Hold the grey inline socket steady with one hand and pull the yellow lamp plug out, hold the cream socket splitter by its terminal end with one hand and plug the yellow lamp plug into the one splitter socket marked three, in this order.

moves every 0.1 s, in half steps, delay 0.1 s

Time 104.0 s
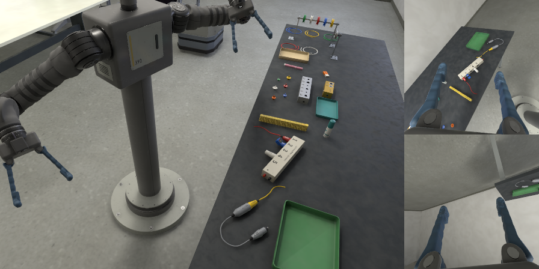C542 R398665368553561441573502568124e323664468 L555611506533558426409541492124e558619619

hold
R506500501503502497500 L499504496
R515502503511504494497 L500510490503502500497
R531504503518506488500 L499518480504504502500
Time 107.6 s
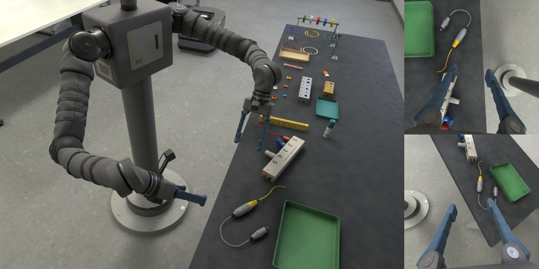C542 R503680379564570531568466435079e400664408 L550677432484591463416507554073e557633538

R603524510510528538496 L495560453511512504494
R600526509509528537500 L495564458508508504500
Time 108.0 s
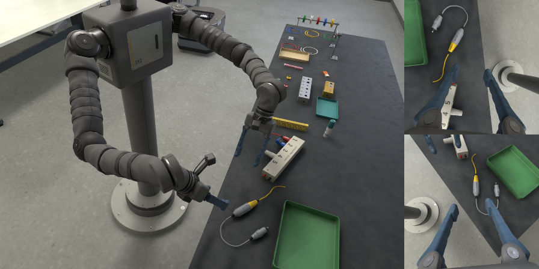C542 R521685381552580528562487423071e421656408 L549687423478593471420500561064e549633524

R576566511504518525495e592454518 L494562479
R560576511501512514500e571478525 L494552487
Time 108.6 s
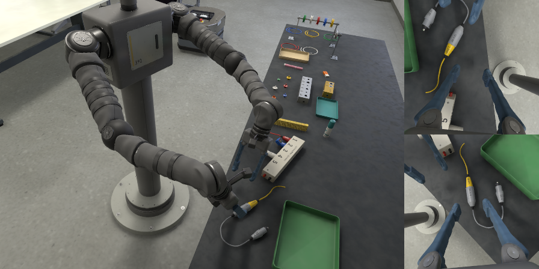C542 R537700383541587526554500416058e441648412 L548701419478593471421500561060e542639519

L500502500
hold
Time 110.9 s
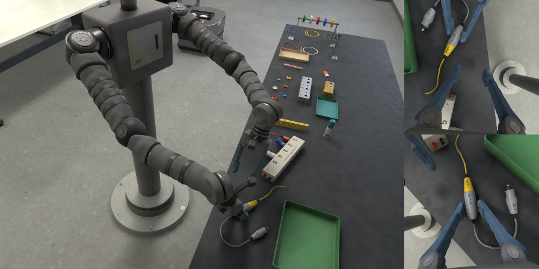C542 R544715388540588525553500416027e448651419 L548702419478593472421500561057e541639518

hold
hold
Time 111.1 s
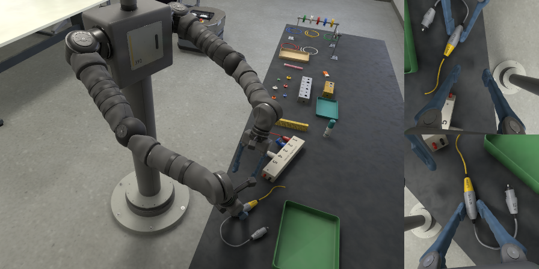C542 R544715388541588526553500415027e448651419 L548702419478593472421500561057e541639518

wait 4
R498500501
R494498512500494500500
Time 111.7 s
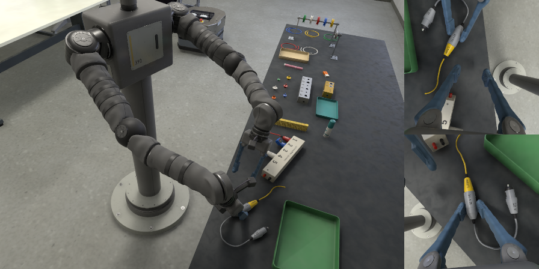C542 R544715388541587526553500415027e448651419 L548702419478593472421500561057e541639518

R489496524500486500500
R483494539500476500500
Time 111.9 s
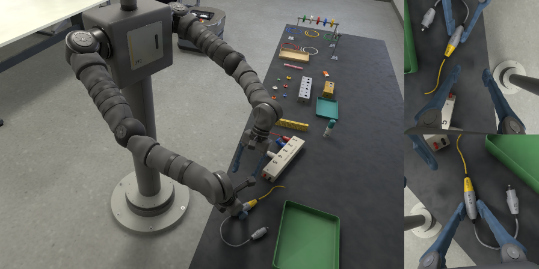C542 R543715389541588526555500416027e448652418 L547702419478593472421500561057e541639518

R477494552501468502500
R473496563501462502500
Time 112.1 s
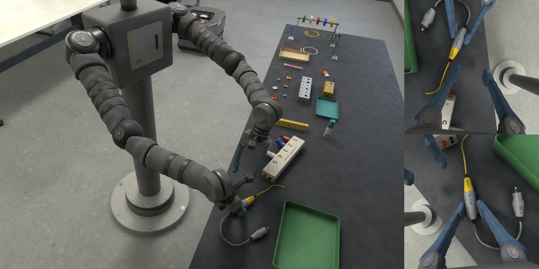C542 R542715392538588529561500421027e446653418 L547702419478593472421500561057e541639518

R473500565501462502500
R475504556503466500500
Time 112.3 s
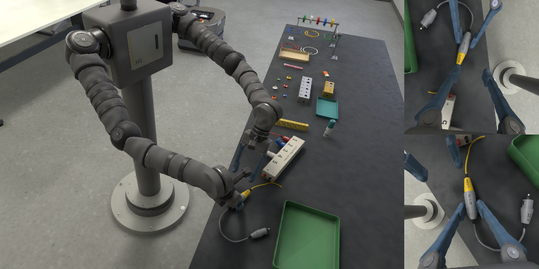C542 R539714398535588533569500428027e444654417 L548702419478593472421500561057e541639518

R481506543503474500500
R490504526502484499500
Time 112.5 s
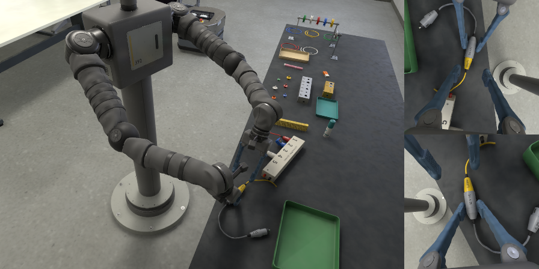C542 R537715403531588537576500435027e443655417 L547702419478593472421500561057e541639518

hold
R498500504500498500500
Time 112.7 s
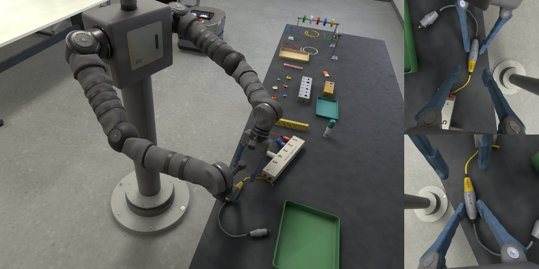C542 R536715405530588538579500439027e442655417 L548702419478593472421500561057e541639518

hold
hold
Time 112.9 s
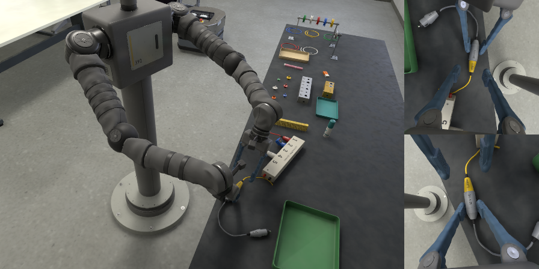C542 R536715405529588538579500439027e442656417 L547702419478593472421500561057e541639518

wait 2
L495518497500500497494
L491536492500500497488
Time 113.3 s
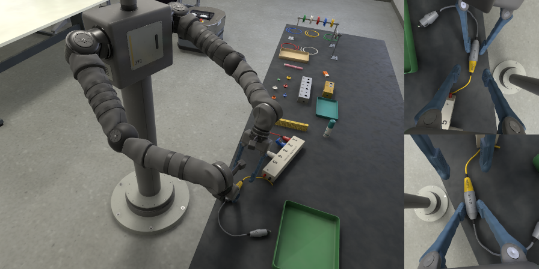C542 R536715405529588538579500439027e442656417 L548702419478593472421500561057e541639518

L484552487
L485554484500500500485
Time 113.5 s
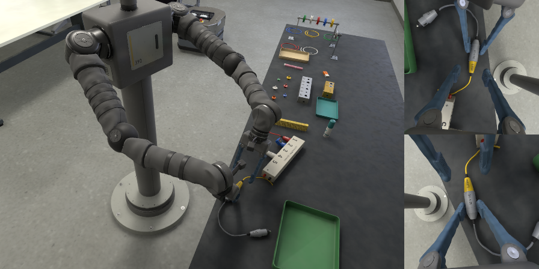C542 R536715405529588538579500439027e442655417 L547704418479594472421500561057e540640518

L486550486
L490544488
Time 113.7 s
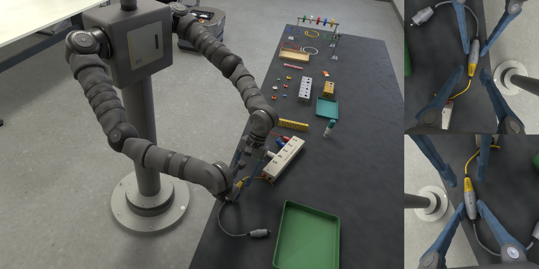C542 R536715405529588538579500439027e442655417 L545709417478594472421500561042e538642516

L492532491
L497520493
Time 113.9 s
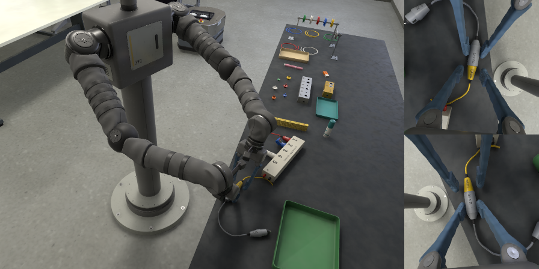C542 R536715405529588538579500439027e442655417 L544713416478593472421500561042e535643514

hold
hold
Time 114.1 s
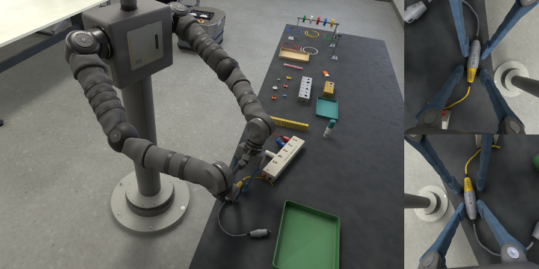C542 R536715405529588538579500439027e442655417 L544715415478593472421500561042e534643513

hold
L500500500500500500460
L500500500500500500460
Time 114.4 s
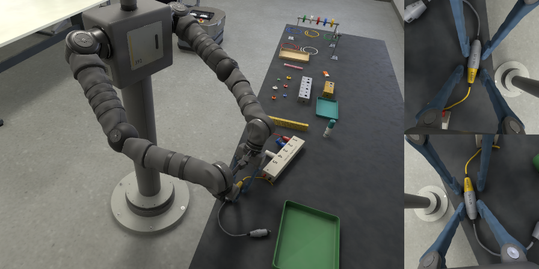C542 R536715405529588538579500439027e442655417 L544716415478593472421500561042e534643512

L500500500500500500460
hold
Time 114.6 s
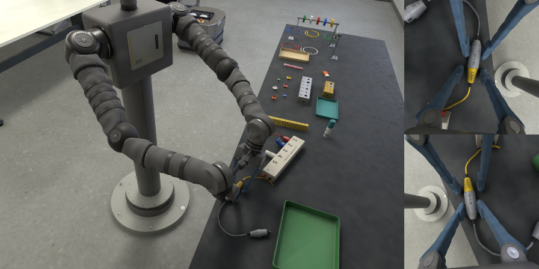C542 R536715405529588538579500439027e442655417 L544716415478593472421500561040e534643512

L500500500500500500469
hold
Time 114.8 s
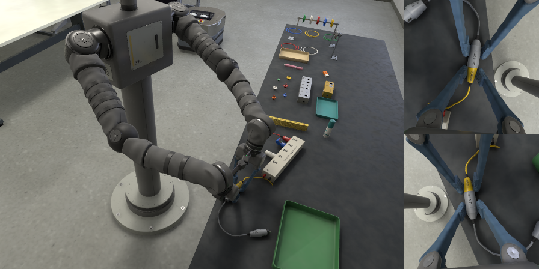C542 R536715405529588538579500439027e442655417 L544716415478594472421500561023e534644512

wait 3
L504500505
L508500509
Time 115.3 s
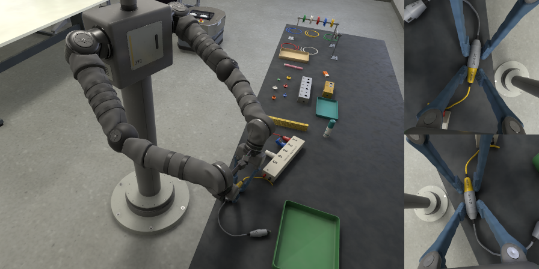C542 R536715405529588538579500439027e442656417 L544716415478594472421500561022e534644512

R500500500 L512500518
L520500525
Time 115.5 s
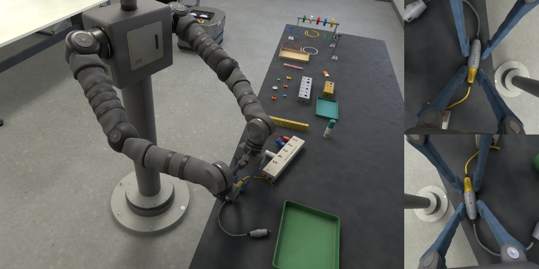C542 R537715406529587538579500439027e442656417 L544715416478593472421500561022e534644513

L525502531
L530502537
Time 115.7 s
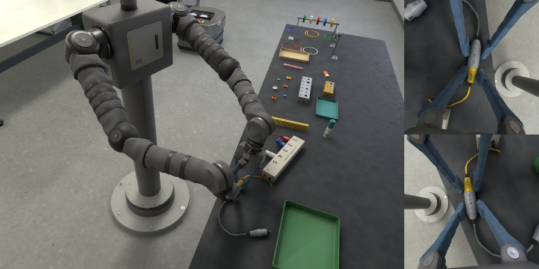C542 R537715407530587539579501439027e443656417 L545715417478593471421500561022e536644515

L535502544
L538502547
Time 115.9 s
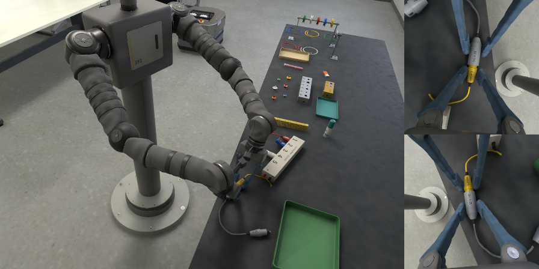C542 R538715407530587540580501439027e443656417 L546715419478593471421500561022e538645517

L540498547
L530492537
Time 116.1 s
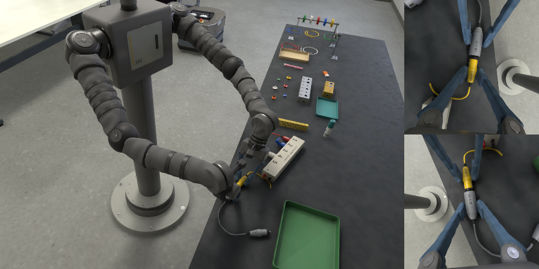C542 R537715405529588538579500439027e443656417 L550716423479594472421501561022e541646521

L516494523
hold
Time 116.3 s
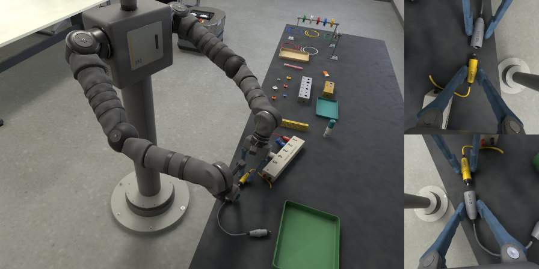C542 R536715405529588538579500439027e442655417 L552715426479593472421500561022e543646524

hold
hold
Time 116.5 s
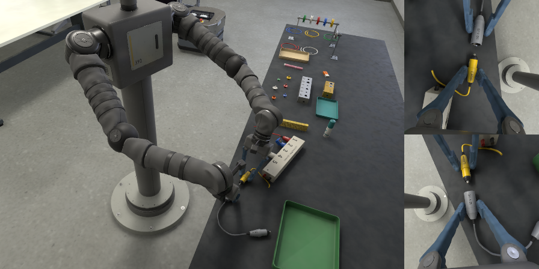C542 R536715405529588538579500439027e442655417 L553715427478593472421500561022e545646525

hold
R506498488500506500500 L497490505500492500500
R511494476500514500500 L491480515500482500500
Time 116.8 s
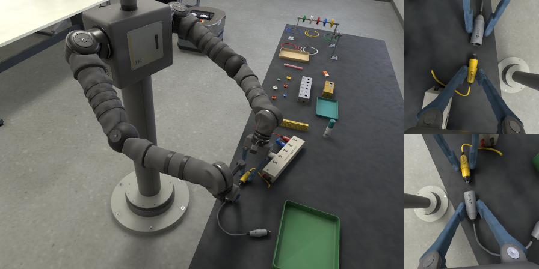C542 R536715405529588538579500439027e442655417 L553715427478594472421500561022e545646525

R517492458500524500500 L487468526500470500500e530516556
R521494447500532500500 L485462535500462500500
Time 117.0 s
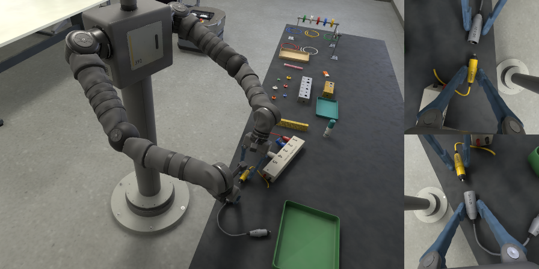C542 R537715402531588537576501435027e443655417 L552713428481594471417500556022e546646528

R525498439500536500500 L487458541500458500500
R527504437499538498500 L491460546500456500500
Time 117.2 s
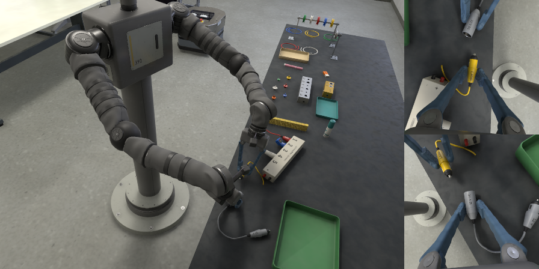C542 R539714398534587534569501428027e444654417 L551709431484594468411501546022e549648533

R525504444497534500500 L499462547500454500500
R519508457497526500523 L506468549501454502500
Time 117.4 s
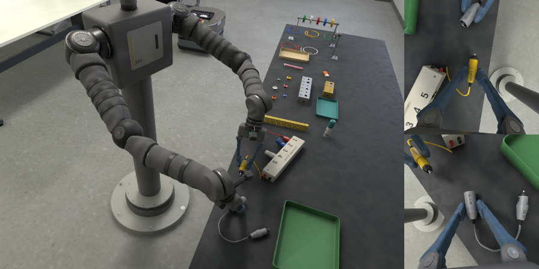C542 R542715392538587530561501421027e446652417 L550706435489593466406501533022e552649539

R513506474498516501500 L516472551501454502500
L524476555501454502500
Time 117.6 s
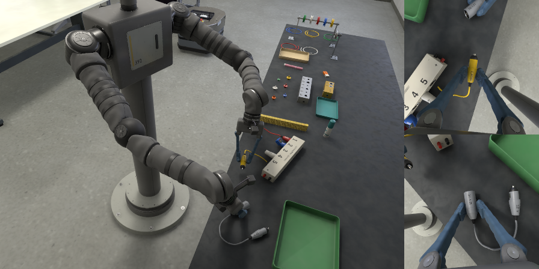C542 R543715389540588527555501417027e448651418 L551703439494593465402501520022e554649544

R502500496 L532478556500452500500
L538482557500452500500
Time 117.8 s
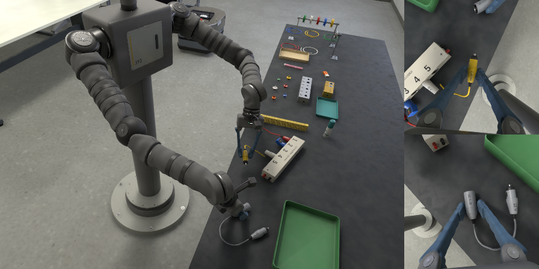C542 R543715388540588526553501416039e449650418 L553701444498593465400501506022e556649549

L541484557500454500500e520488553
R499498498 L541486557500454500500e520482551
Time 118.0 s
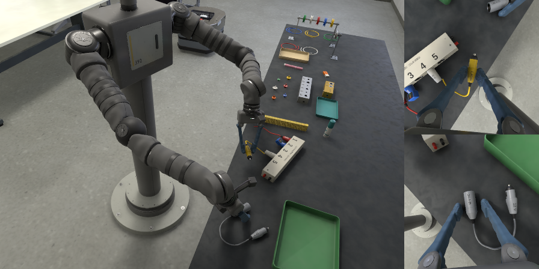C542 R544715388540588526553501415050e449650418 L557699449504593464400501492022e557649554

R495478497 L540486560500454500500e522470549
R489452493499500498505 L540486560500454500500e519470546
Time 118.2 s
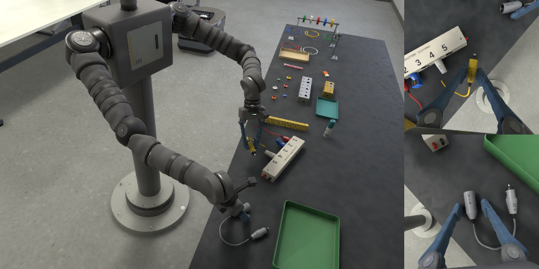C542 R543715388540588526553500415050e449650418 L560698454509593465402501478022e559648559

R487418493496496498500 L542486559500454500500e518470545
R492400499490492498510e470486473 L541488557501454502500e517468540
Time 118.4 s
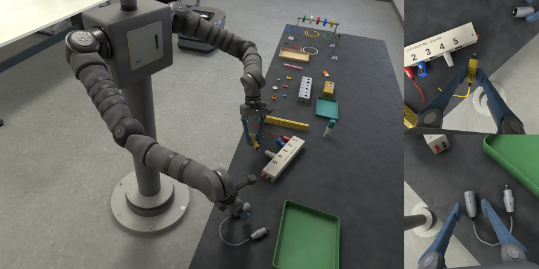C542 R542710387541588525553500415050e447650417 L564697459514593466406501465022e561645563

R517412530487488497500e487490487 L544492555501452502500e513472536
R544442567483486498504e506494501 L548494554500454500500e512474534
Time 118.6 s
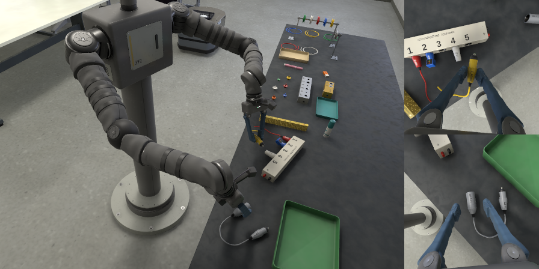C542 R542702387541588523555497417060e444649414 L567696464518593468412500452022e562643567

R565474597482484497500e524500517 L560506559502464499500e508484542
R575488609482484497505e536502525 L572514560502476499500e505492550
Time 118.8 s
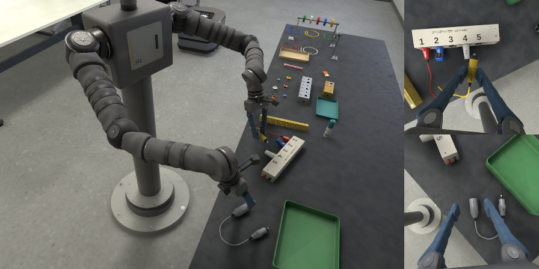C542 R546697393540589520559492419064e444649414 L571695469522593471420500440022e564641570

R577496612482484497500e543496527 L572522555
R577496612482484497504e550492534 L562524542
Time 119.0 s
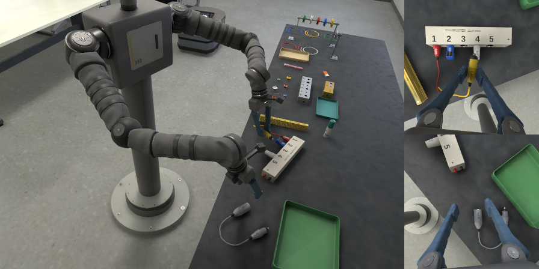C542 R553696403540590517562487423069e446649416 L578697474524593473424501435022e564640574

R577496612482484497500e554484536 L541516526
R576496611483486495504e557480542
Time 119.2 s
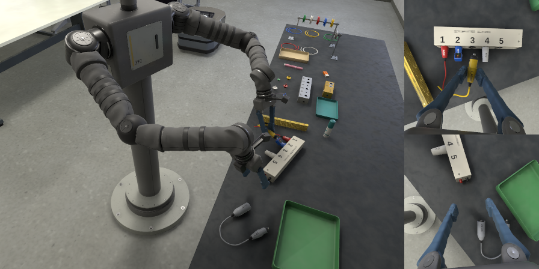C542 R559696412540590514566482427073e451648419 L583699477524593474424501435022e564640577

R576496611483486495500e560478546 L505502503
R573498603483486495500e560474549
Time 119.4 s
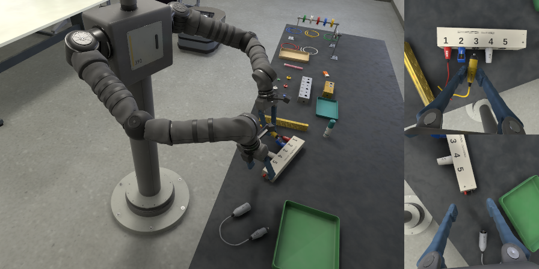C542 R566696422541591511569478431077e456646422 L585699478524593473424501435022e564640579

R564512582486490496500e554482551
R550526555490492498500
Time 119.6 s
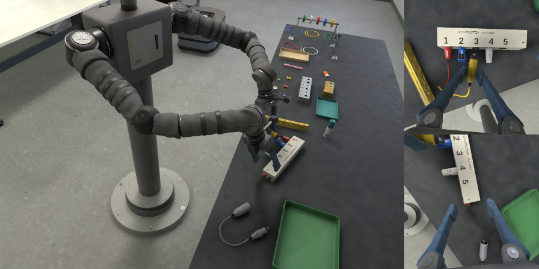C542 R572696431541591508571474435077e461644426 L585699478524593474424501435022e564640579

R530526527 L500500500
R514514512
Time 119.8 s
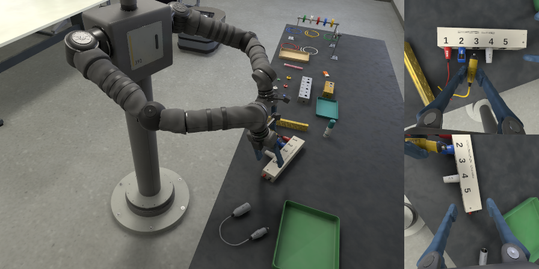C542 R577698435541591507572472437077e465643431 L585699478524593474424501435022e564640579

hold
hold
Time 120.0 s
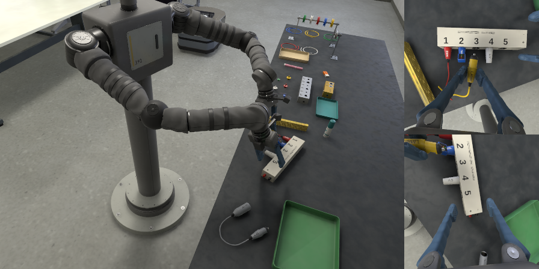C542 R578699436542591507573471438077e467643433 L585699478524593473424501435022e564640579

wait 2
R507518502
R514536504499500498495
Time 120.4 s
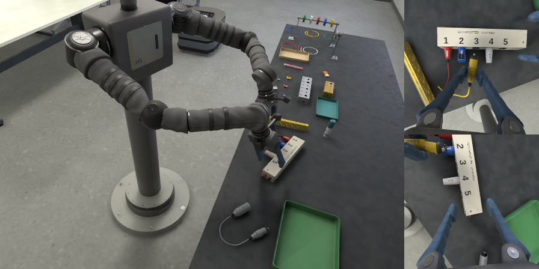C542 R578699436542591507573471438077e467643433 L585699478524593473424501435022e564640579

R521550507
R522552505499500498492
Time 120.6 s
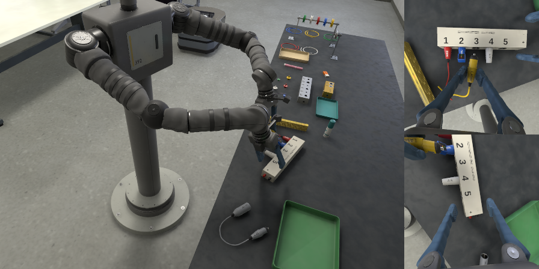C542 R579702436542591507573471438077e468644434 L585699478524593474424501435022e564640579

R522548505
R518542503
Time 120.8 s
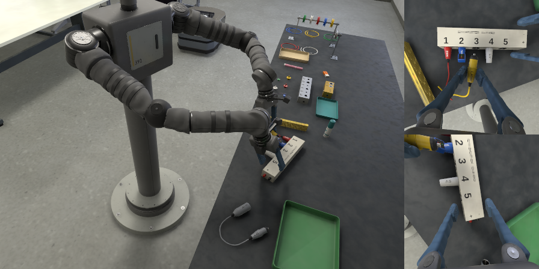C542 R581706437542590507573471438069e470645438 L585699478524593474424501435022e564640579

R514530502
R508518501
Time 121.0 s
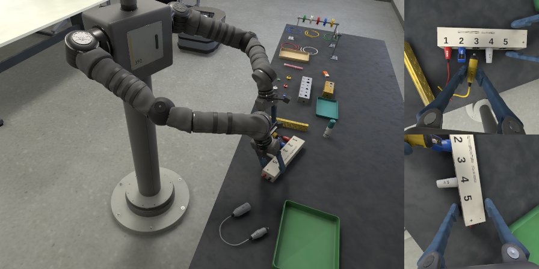C542 R582710437542590507573471438069e472645441 L585699478524593474424501435022e564640579

R506510501
hold
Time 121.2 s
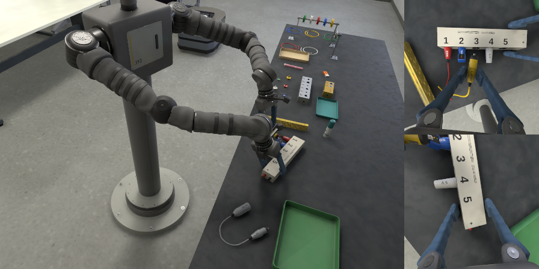C542 R583712437542590507573471438069e473645443 L585699478524593474424501435022e564640579

hold
R499500498500500500460
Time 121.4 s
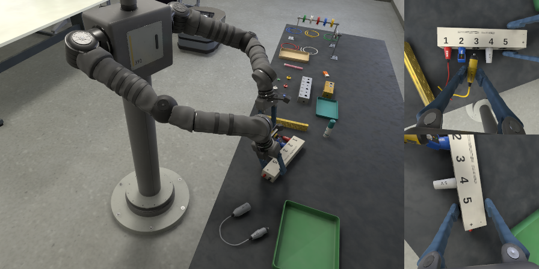C542 R584713437542590506573470438069e473645444 L585699478524593473424501435022e564640579

R499500498500500500460
R500500500500500500460
